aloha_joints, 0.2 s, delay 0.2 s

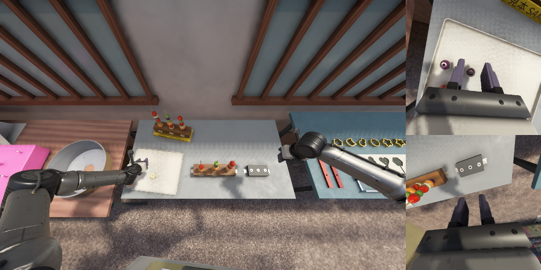R joints 69 66 -94 111 73 -71 48, 436 -354 318, 0 0 -100, 0 -100 0, 24. L joints 45 55 -113 87 -18 -39 -54, 408 413 75, 62 9 -78, 15 -99 0, 35. Torso joints 553. Base. Head 6 64. Camera 221 6 940, 43 4 -90, 10 -99 0
[0.782, 0.963, -1.977, 1.511, -0.323, -0.676, -0.945, 0.37, 1.205, 1.146, -1.646, 1.934, 1.273, -1.248, 0.842, 0.26, 0.553, 0.000, 0.000, 0.000, 0.101, 1.122]

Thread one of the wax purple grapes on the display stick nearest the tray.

[0.774, 0.955, -1.973, 1.495, -0.331, -0.673, -0.936, 0.37, 1.205, 1.146, -1.646, 1.934, 1.273, -1.248, 0.842, 0.26, 0.553, 0.000, 0.000, 0.000, 0.102, 1.122]
